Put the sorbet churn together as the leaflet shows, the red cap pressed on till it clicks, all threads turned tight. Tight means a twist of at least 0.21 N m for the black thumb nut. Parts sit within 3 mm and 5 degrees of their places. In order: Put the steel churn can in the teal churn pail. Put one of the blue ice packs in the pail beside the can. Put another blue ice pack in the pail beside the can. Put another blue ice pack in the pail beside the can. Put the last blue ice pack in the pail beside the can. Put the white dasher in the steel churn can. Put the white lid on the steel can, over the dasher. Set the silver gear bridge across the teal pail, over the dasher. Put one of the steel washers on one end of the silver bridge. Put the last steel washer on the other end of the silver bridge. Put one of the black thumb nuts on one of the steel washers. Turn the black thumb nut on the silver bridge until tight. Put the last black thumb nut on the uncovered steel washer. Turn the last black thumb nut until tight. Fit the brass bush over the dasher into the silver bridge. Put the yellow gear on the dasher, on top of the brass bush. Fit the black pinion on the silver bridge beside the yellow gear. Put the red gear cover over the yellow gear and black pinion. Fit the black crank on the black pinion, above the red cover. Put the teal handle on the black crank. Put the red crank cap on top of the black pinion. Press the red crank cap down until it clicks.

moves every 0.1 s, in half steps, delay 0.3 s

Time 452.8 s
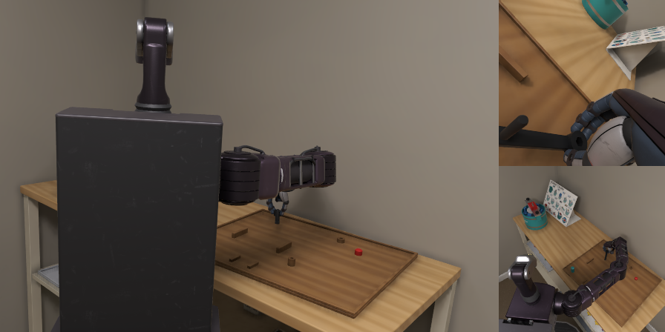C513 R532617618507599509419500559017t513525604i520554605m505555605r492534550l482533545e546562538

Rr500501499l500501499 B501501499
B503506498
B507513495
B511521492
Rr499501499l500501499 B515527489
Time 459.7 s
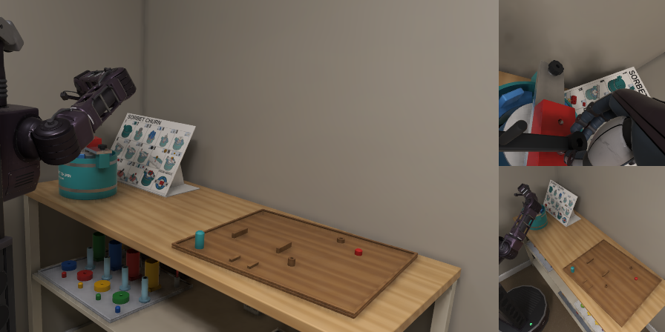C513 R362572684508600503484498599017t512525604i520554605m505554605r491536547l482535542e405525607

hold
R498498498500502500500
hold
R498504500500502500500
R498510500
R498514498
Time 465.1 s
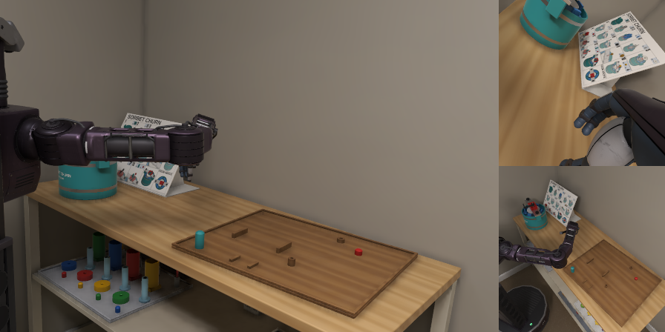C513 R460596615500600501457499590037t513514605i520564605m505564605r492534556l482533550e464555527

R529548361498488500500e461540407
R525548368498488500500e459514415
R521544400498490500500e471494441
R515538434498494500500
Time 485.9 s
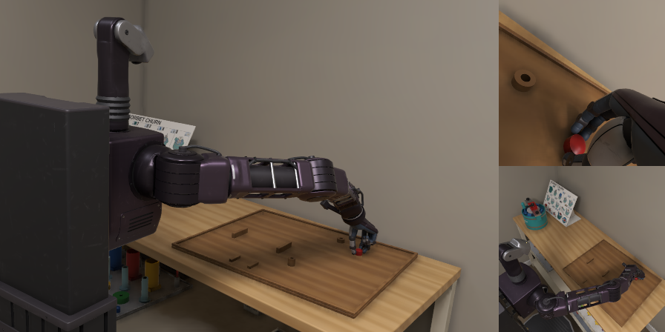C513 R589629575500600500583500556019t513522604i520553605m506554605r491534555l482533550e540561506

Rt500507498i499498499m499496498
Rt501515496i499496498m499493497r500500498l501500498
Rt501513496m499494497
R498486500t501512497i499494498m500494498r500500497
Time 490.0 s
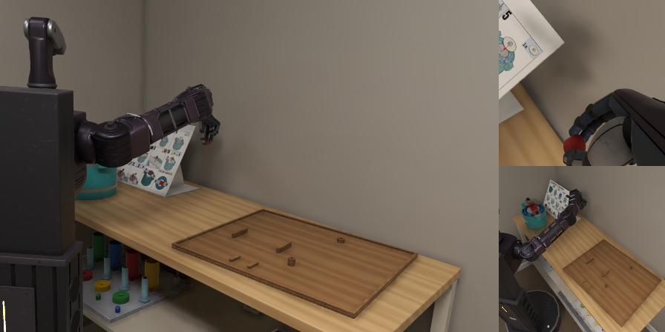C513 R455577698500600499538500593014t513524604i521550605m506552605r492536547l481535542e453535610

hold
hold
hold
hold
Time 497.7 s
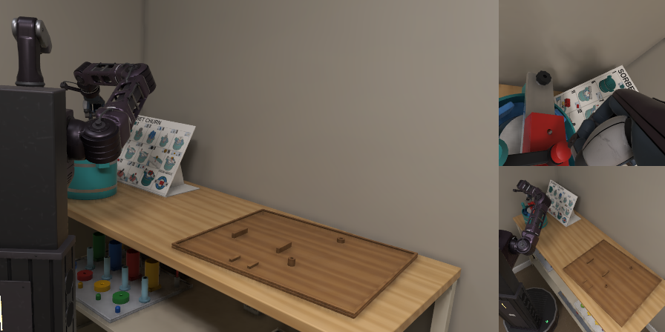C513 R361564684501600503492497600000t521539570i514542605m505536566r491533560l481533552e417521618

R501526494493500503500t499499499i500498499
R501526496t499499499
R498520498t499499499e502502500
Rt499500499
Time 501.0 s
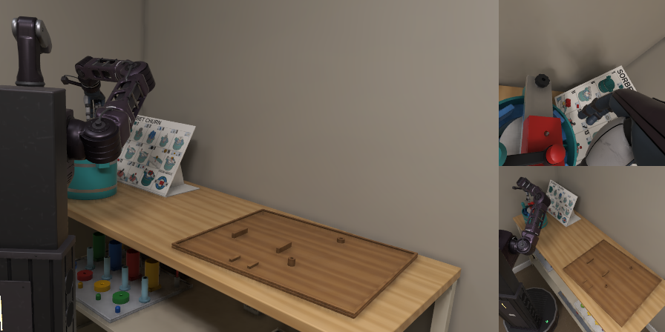C513 R361561683500600500492500600061t513504605i520577606m505577605r492533555l482533550e417520618

R498508498t500505500i500495500m500495500
R498510498t500499500i500498500m500499500
R497510495t500504500i500499500m500498500l500500499
R497508495t500501500i500498500m500499500
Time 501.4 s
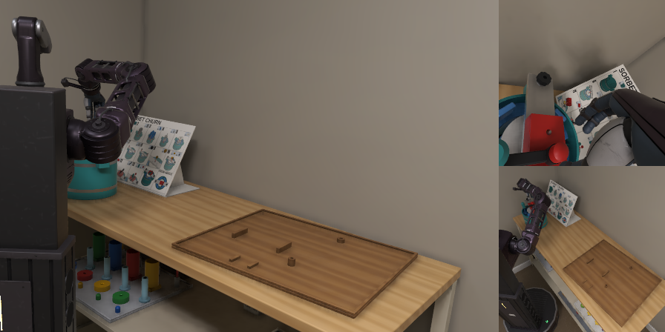C513 R361563683500600500492500600037t513514605i520565605m505564605r492533555l482533550e418521618

R496508497t500504500i500497500m500497500
R498508498t500501500i500499500m500499500
R498512498t499500500m500501500
R498512498t500499500m500501500
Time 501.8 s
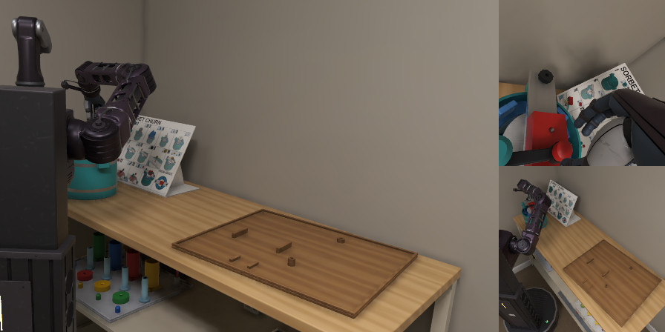C513 R361565683500600500492500600033t513516604i520563605m505562605r492533555l482533550e418522619

R498516498
R498516498
R498516498
R498516498e498500500
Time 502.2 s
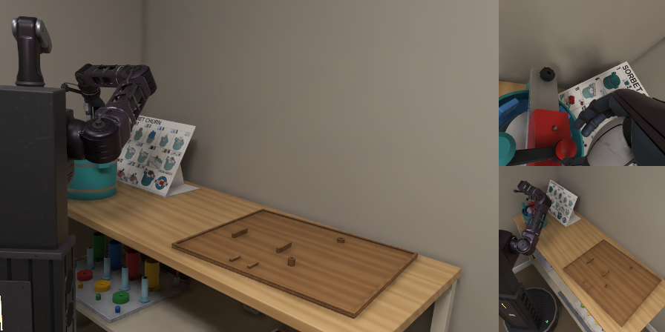C513 R361567683500600500492500600033t512517605i520562605m505562605r492533555l482533550e418523619

R498512498
hold
hold
hold
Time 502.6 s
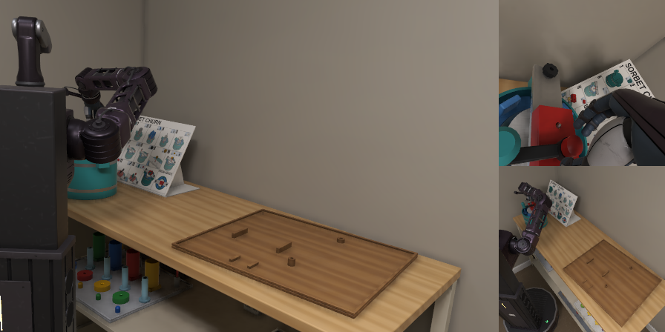C513 R361571683500600500492500600033t513516605i520562605m505562605r492533555l482533550e418523619

Rt500505500i500495500m500495500
hold
Rt500505500i500495500m500495500
Rt500505500i500495500m500495500
Rt500504500i500495500m500495500
Rt500504500i500495500m500495500
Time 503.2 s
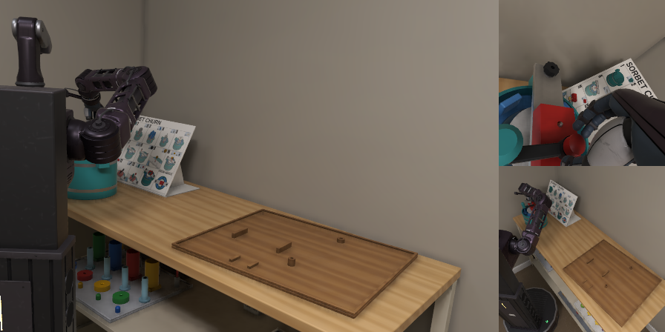C513 R361571683500600500492500600025t513520605i520558605m505558605r492533555l482533550e418523619

Rt500502500i500494500m500495500
Ri500499500m500499500
Rt500507498i500498499m500498499r500500499
Rt501511497i499497498m500497498r500500497l501500498
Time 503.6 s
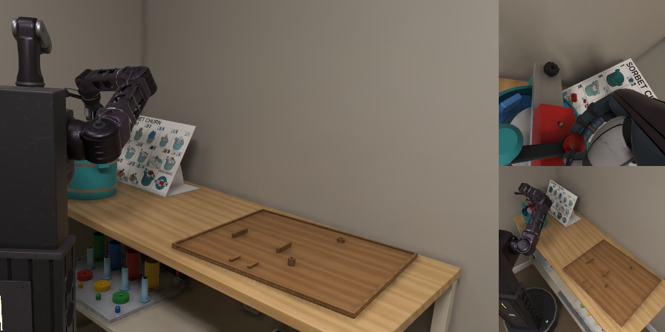C513 R361571683500600500492500600018t513523605i520554606m505554606r492533555l482533550e418523619

Ri499496498m500496498
Ri499494499m500494498
Ri499494499r500500498l501500498
Rr500500498
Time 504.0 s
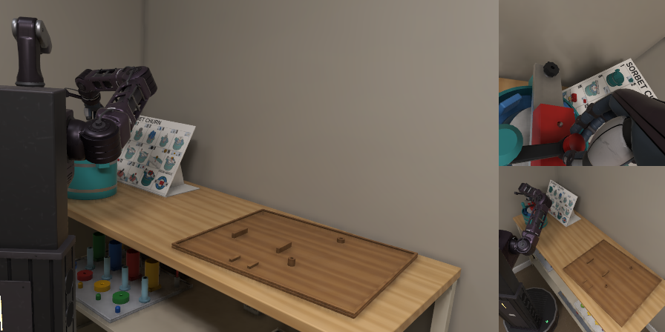C513 R361571683500600500492500600016t513525604i520553605m505554605r492533554l482533549e418523619

Rr500500498l500500498
hold
R496494497r500500498l500500498
R496490497
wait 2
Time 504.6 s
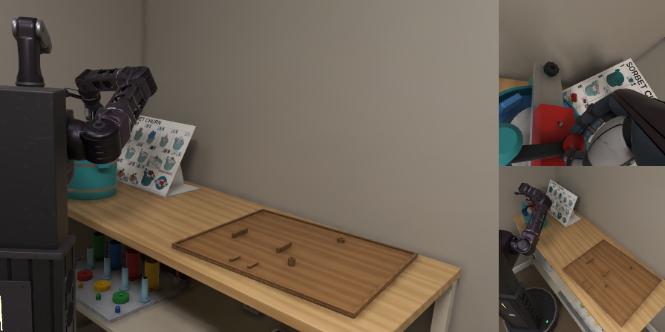C513 R361571683500600500492500600016t513524604i520553606m505553606r492533550l482533545e418523619

R499496496r500501499l500501499
hold
hold
hold
R498502498r500501499l500501499
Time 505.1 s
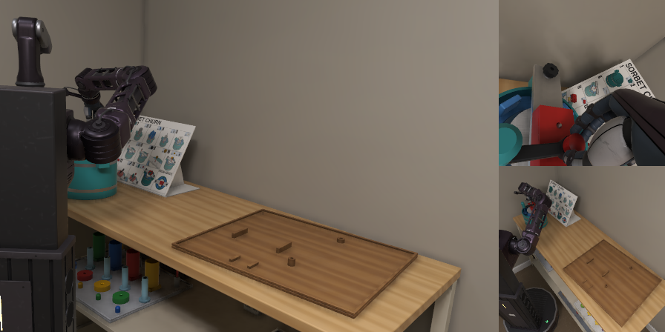C513 R361570683500600500492500600016t513524604i520553606m505553606r492534548l482534544e418523619

R498506498
hold
hold
Rr499501499
hold
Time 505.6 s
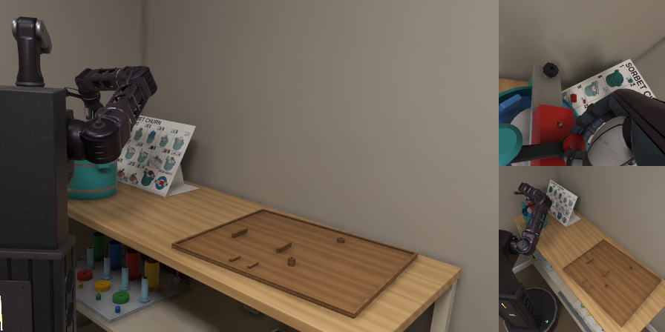C513 R361571683500600500492500600016t513524604i520553606m505553606r492535547l482535543e418523619

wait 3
R497500495
hold
hold
Rt500507498i500496498m500496498
Rt500502500i500499500m500499500
R496498497t500499500i500501500m500501500
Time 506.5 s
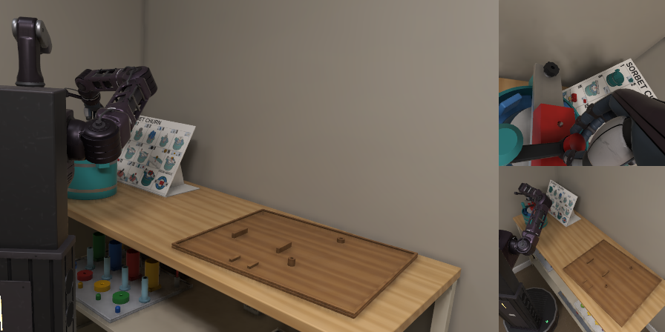C513 R361571683500600500492500600015t513525604i520553606m505553606r491536547l482535543e418523619

Rt500497500i499503500m500503500
Rt500495500i499505500m500505500
Rt500484500i500518499m500517499r500500503l500500502
Rt500474500i500527500m500527499r500499503l500499503
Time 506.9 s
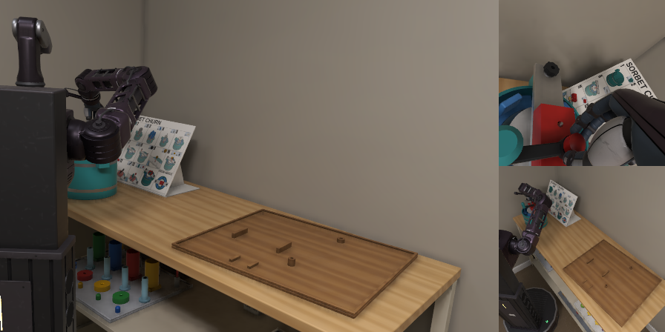C513 R361571683500600500492500600019t513523605i520554606m505555606r491536547l482535543e418523619

Rt500471498i500530498m500530499r500498506l501498505
Rt500479498r500500504l500499503
Ri500509499m500510500r500500503
Rr500500502l500500501
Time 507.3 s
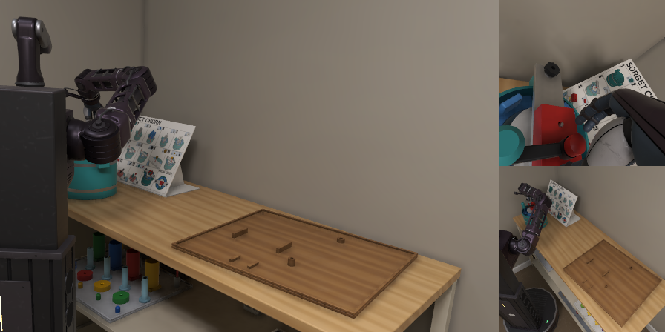C513 R361571683500600500492500600067t512500605i520580606m506580605r491534550l482534546e418523619

Rr500500502l501500501
hold
Rr500500502l500500501
R498496498l500500501
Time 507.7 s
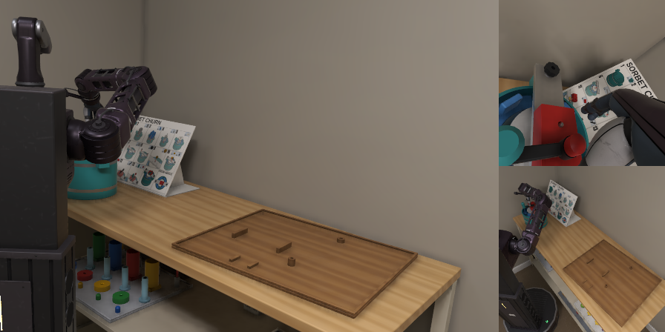C513 R361571683500600500492500600080t512489603i520588605m506590605r491534554l482533548e418523619

R498476498l500500501
R499452496
R500428492l501500501
R501416486500500500500
R506420471e507456475
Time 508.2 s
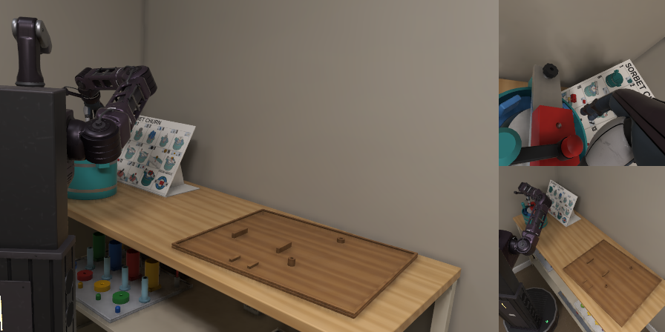C513 R361567683500600500492500600080t512489603i520587605m506590605r491534556l482533549e418522619

R513430456e517444463
R516446448e524448462
R515462454e523460466
R508480471e514476480
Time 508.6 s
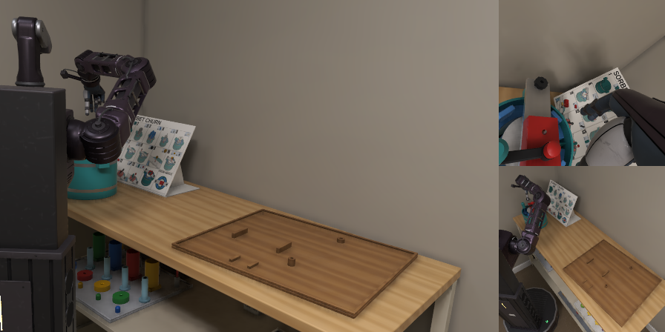C513 R363552678500600500492500600080t512489603i520587605m506590605r491534556l482533550e419514614

hold
hold
hold
hold
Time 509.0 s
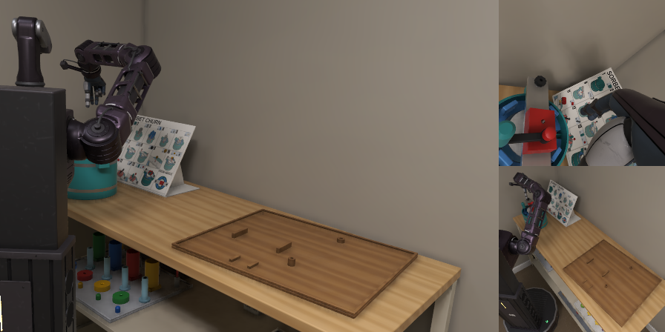C513 R365547672500600500492500600080t512489603i520587605m506590605r491534556l482533550e422508609

hold
hold
hold
hold
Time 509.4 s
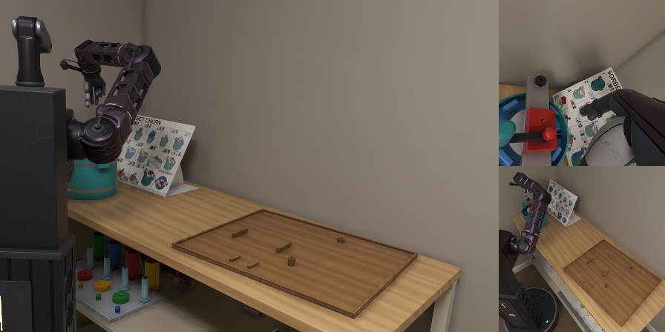C513 R365547672500600500492500600080t512489603i520587605m506590605r491534556l482533550e422508609

hold
hold
hold
hold
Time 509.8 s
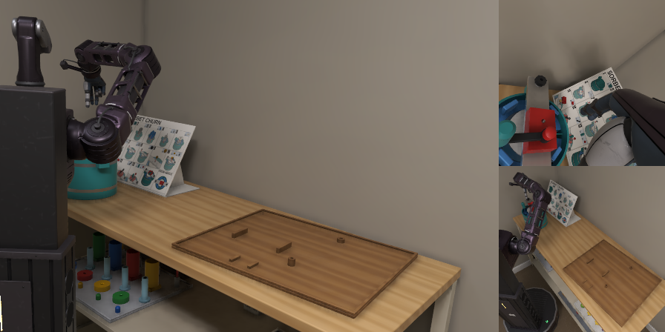C513 R365547672500600500492500600080t512489603i520587605m506590605r491534556l482533550e422508609

R498498498
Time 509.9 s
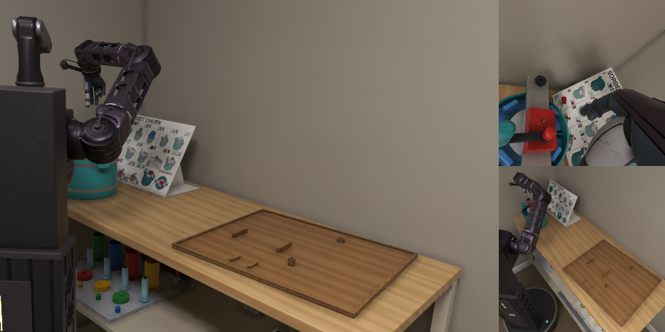C513 R365547672500600500492500600080t512489603i520587605m506590605r491534556l482533550e422508609

done
